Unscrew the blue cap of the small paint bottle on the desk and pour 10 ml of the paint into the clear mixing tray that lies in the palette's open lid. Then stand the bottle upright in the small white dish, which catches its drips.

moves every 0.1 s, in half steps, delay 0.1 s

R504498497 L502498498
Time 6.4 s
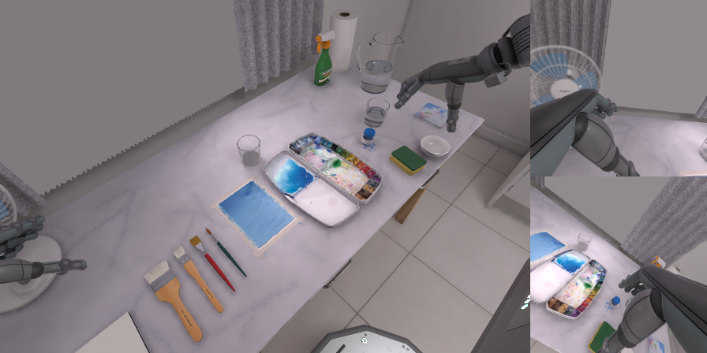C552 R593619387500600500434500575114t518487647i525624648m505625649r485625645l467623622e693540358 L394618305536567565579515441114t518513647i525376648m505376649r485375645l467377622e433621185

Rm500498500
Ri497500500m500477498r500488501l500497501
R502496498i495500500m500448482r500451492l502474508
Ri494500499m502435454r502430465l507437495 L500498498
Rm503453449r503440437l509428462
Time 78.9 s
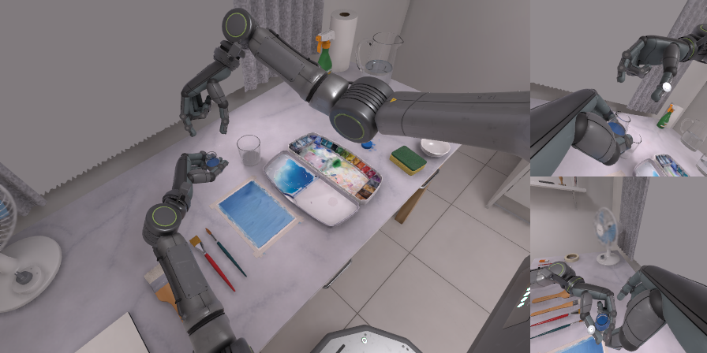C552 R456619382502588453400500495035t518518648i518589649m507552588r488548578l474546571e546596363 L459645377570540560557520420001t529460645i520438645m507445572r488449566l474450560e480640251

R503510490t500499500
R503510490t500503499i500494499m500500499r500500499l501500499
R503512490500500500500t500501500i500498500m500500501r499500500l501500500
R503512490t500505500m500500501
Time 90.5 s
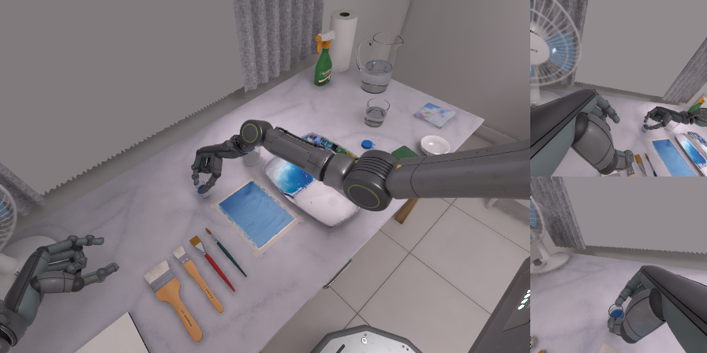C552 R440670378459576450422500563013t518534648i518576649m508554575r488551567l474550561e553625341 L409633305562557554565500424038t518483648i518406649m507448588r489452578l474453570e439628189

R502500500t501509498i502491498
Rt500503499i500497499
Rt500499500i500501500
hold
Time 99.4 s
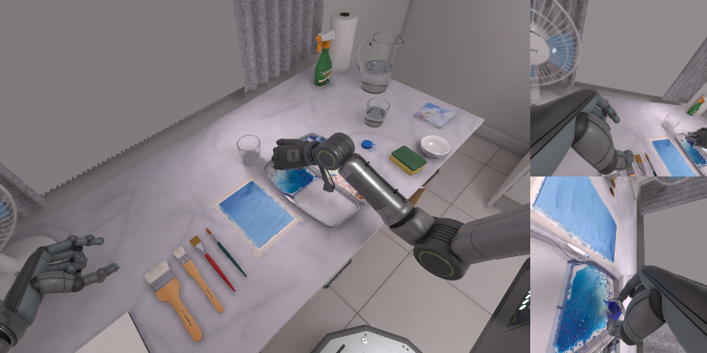C552 R508674401500572569400501498018t518530648i518579649m508553575r488550567l474549561e592654310 L409632305562557554565500424038t518483648i518406649m507448588r489452578l474453570e439628189

hold
hold
hold
hold
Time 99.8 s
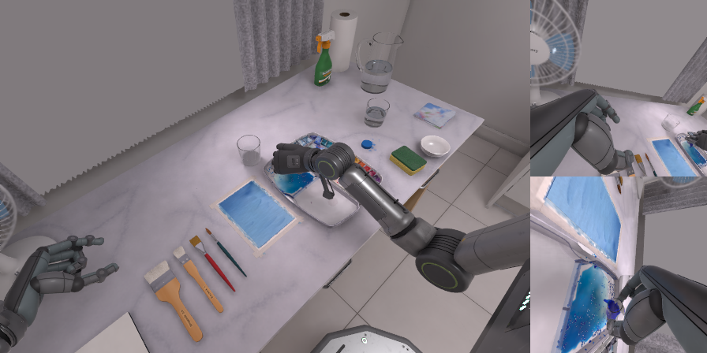C552 R508675400500568573400501498018t518530648i518579649m508553575r488550567l474549561e592655307 L409633305562557554565500424038t518483648i518406649m507448588r489452578l474453570e439628189

hold
hold
R502496500
R502494502492500501500
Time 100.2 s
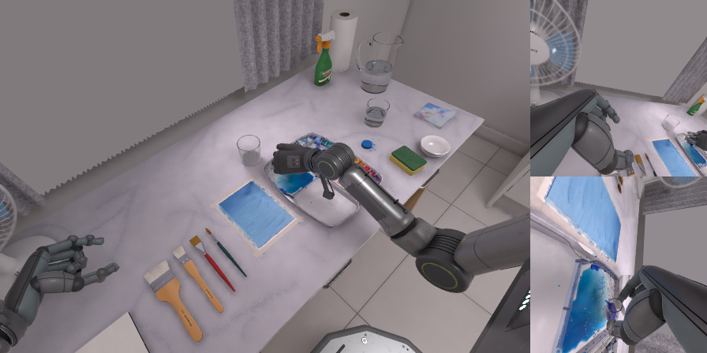C552 R508675400500568573400501498018t518530648i518579649m508553575r488550567l474549561e592655307 L409632305562557554565500424038t518483648i518406649m507448588r489452578l474453570e439628189

R503492504484500500500
R503488508472500500500
R501486510464500499500
R502484512458500500500
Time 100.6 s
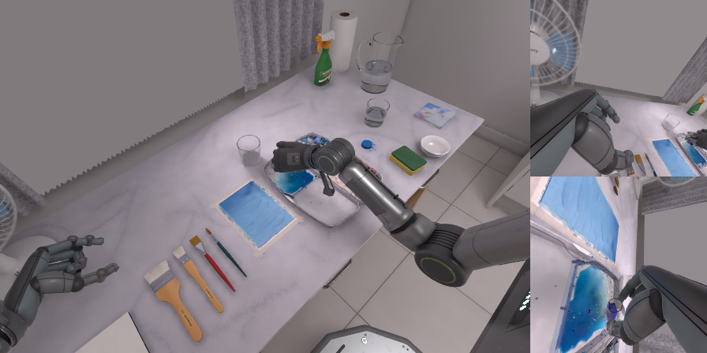C552 R508674401500575567400501498018t518530648i518579649m508553575r488550567l474549561e592653314 L409632305562557554565500424038t518483648i518406649m507448588r489452578l474453570e439628189

R502484512452500501500
R504482512450500501500
R504482512446500502500
R504476512441500500500
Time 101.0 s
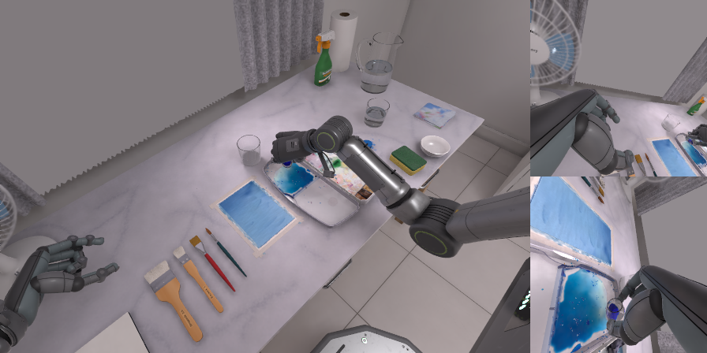C552 R508673402500589545400501498018t518530648i518579649m508553575r488550567l474549561e593648331 L409633305562557554565500424038t518483648i518406649m507448588r489452578l474453570e439628189

R502470512439500500500
R502462512437500501500
R503458510437502501500
R503456508436502501500
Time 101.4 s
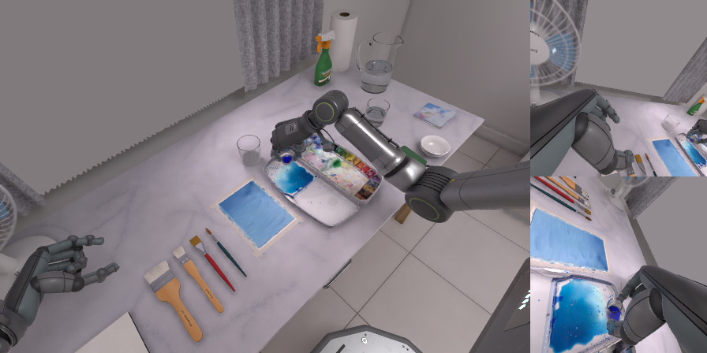C552 R507669402501599514400501497018t518530648i518579649m508553575r488550567l474549561e593639348 L409633305562557554565500424038t518483648i518406649m507448588r489452578l474453570e439628189

R503458508436502501500
R503462506437500501500
R503468506437500501500
R503478504441500500500
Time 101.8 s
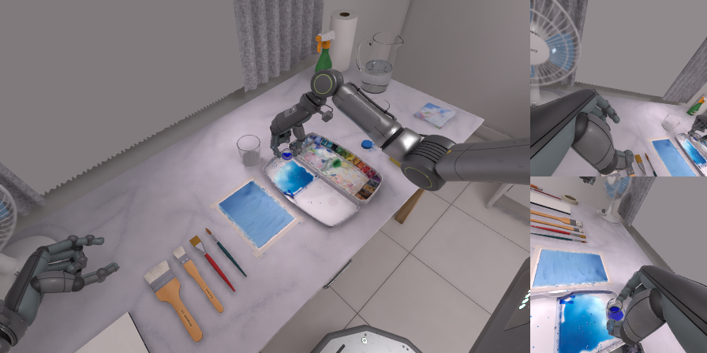C552 R508663401501598479400501498018t518530648i518579649m508553575r488550567l474549561e591628361 L409632305562557554565500424038t518483648i518406649m507448588r489452578l474453570e439628189

R503490504448500501500
R502500500456502500500
R502504500464502501500
R502504498474502500500
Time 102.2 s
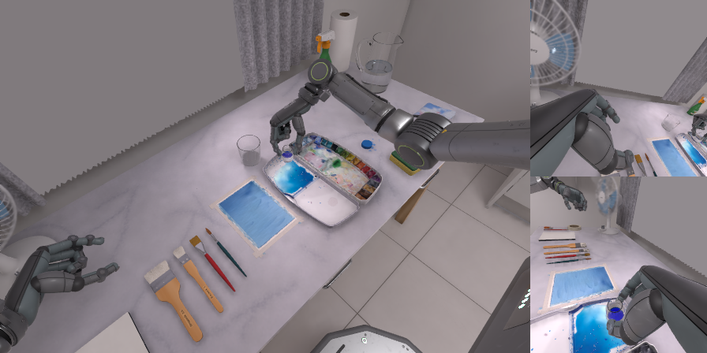C552 R508661401501587451400500498018t518530648i518579649m508553575r488550567l474549561e587620368 L409632305562557554565500424038t518483648i518406649m507448588r489452578l474453570e439628189

R502502498482500501500
hold
Rt501524493r500501500
hold
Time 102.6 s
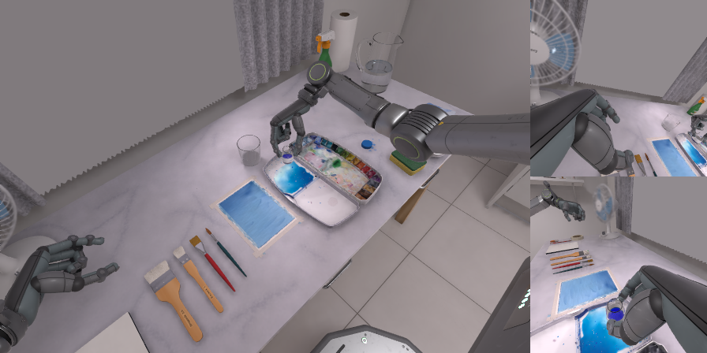C552 R508662400501582443400500498018t518530648i518579649m508553575r488550567l474549561e585618369 L409632305562557554565500424038t518483648i518406649m507448588r489452578l474453570e439628189

hold
hold
hold
hold
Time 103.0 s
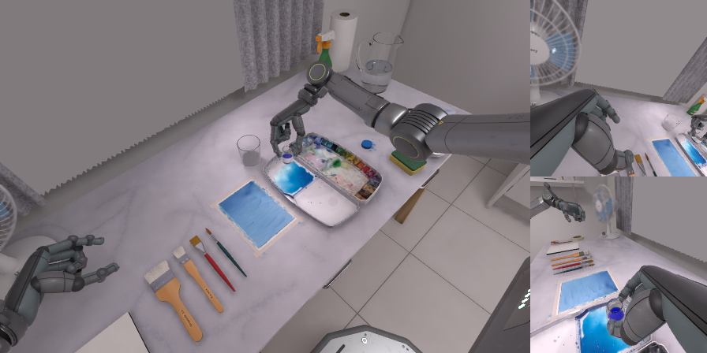C552 R508662400501582443400500498018t517530648i518579649m508553575r488551567l474549561e585618369 L409632305562557554565500424038t518483648i518406649m507448588r489452578l474453570e439628189

R502500498
R500500498498500500500
hold
hold
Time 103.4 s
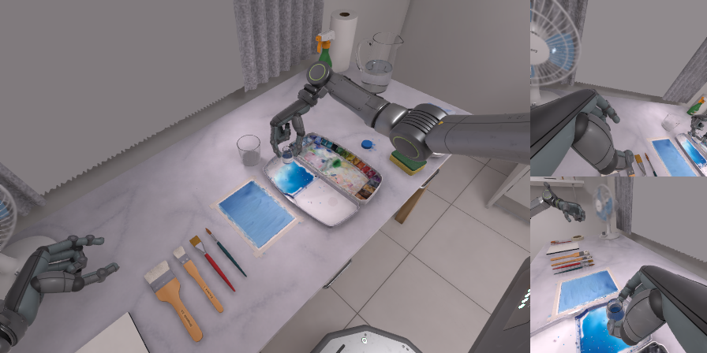C552 R508662400501582442400500498018t517530648i518579649m508553575r488551567l474549561e585618369 L409632305562557554565500424038t518483648i518406649m507448588r489452578l474453570e439628189

hold
hold
R516488500500506500500
R533478501500514500500
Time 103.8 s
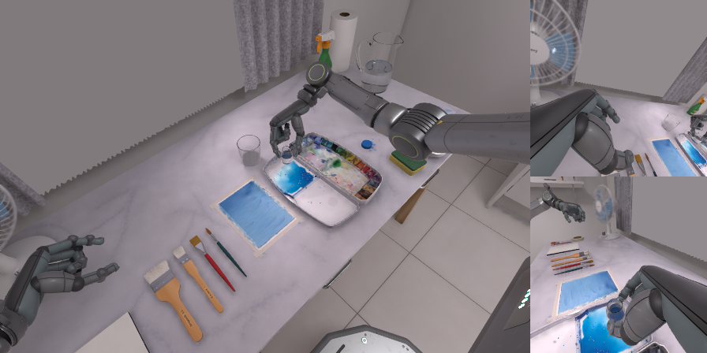C552 R507662400501581442400500498018t517530648i518579649m508553575r488551567l474549561e585618369 L409632305562557554565500424038t518483648i518406649m507448588r489452578l474453570e439628189

R557460506502528500500
R576448507500538502500
R596440507500546502500
R608442507498550502500
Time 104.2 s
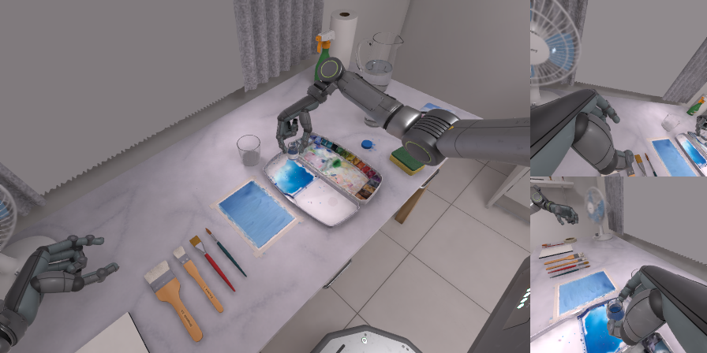C552 R515656401493582443401500513018t517530648i518579649m508553575r488551567l474549561e603624367 L409632305562557554565500424038t518483648i518406649m507448588r489452578l474453570e439628189

R618448506498554502500 L502498500
R622458507498556500500
R628470506498556500500
R630480508498556502500
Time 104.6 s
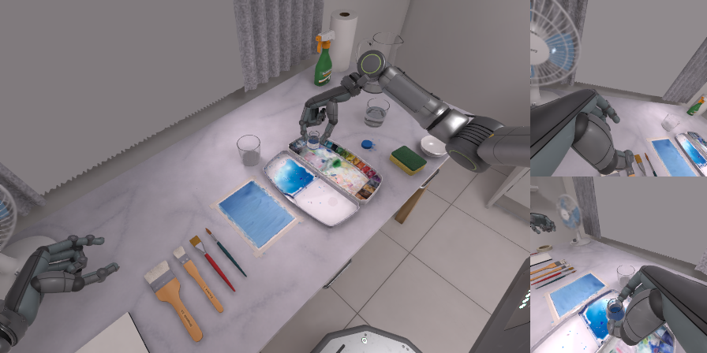C552 R533648403476582448409500542018t517530648i518579649m508553575r488551567l474549561e632626363 L409632306562557554565500424038t518483648i518406649m507448588r489452578l474453570e439628189

R634490507498556502500
R634494507500556502500
R636498507500556500500
R634498507500554500500
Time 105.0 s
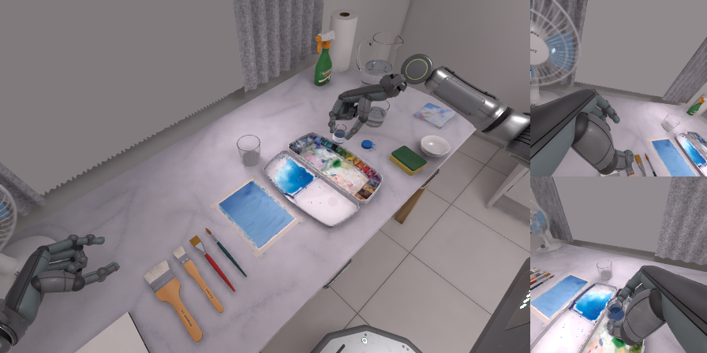C552 R553647405461582458427499568018t517530648i518579649m508553575r488551567l474549561e661619356 L409632306562557554565500424038t518483648i518406649m507448588r489452578l474453570e439628189

R634498507500554500500
R632498506500554502500
R632498506500556502500
R630498504500556502500
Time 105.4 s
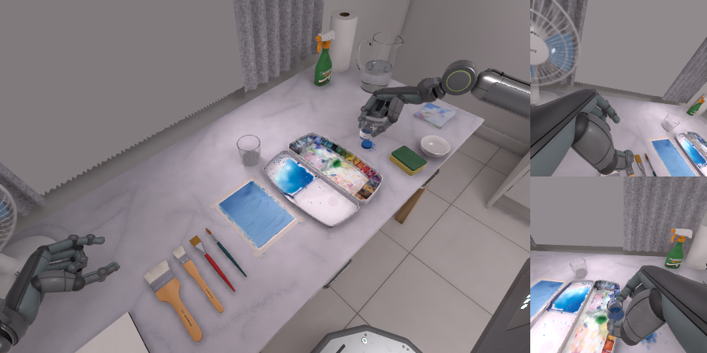C552 R575647408450582472451499587018t517530648i518579649m508553575r488551567l474549561e686604347 L409632306562557554565500424038t518483648i518406649m507448588r489452578l474453570e439628189

R624498503500552500500
R615498502500548500500t503524493i503478493
R607498503500546500500
R604498504500544502500
